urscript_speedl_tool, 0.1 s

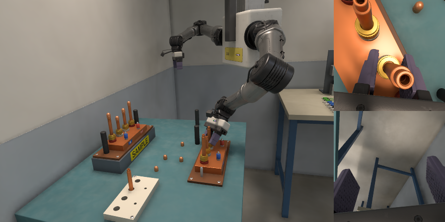R 62 196 1636, 0 100 0, -19 0 98, 94. L 153 444 928, -53 77 -37, -58 -1 81, 30. Base. Camera 519, -2 30 95, 100 8 0

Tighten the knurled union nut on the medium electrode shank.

speedl(in_tool([0.000, 0.000, 0.000, 0.00, 0.00, 0.00]), a=5) # right
rq_move(0) # right
speedl(in_tool([0.002, -0.001, 0.004, -1.39, 0.00, 1.63]), a=5) # left
rq_move(198) # left
set_base([0.000, 0.000, 0.00])
